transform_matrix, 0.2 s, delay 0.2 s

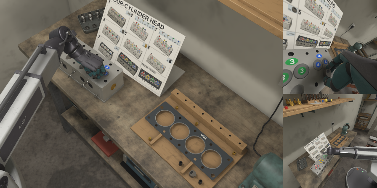R 558 344 126, -5 -7 -100, 78 -62 0, 21, tips 14 29 122, 24 65 123, 6 64 123, -8 29 65, -18 31 56. Base. Camera 266 -555 1274, 29 51 -81, 87 -50 0
matrix: 0.619 0.784 -0.054 0.558 0.780 -0.621 -0.074 0.344 -0.091 0.004 -0.996 0.126; gripper: 0.021; thumb: 0.014 0.029 0.122; index: 0.024 0.065 0.123; middle: 0.006 0.064 0.123; ring: -0.008 0.029 0.065; little: -0.018 0.031 0.056
base: 0.000 0.000 0.000

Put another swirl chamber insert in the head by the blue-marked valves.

gripper: 0.034; thumb: 0.014 0.023 0.122; index: 0.024 0.072 0.123; middle: 0.006 0.072 0.123; ring: -0.008 0.029 0.072; little: -0.017 0.031 0.063
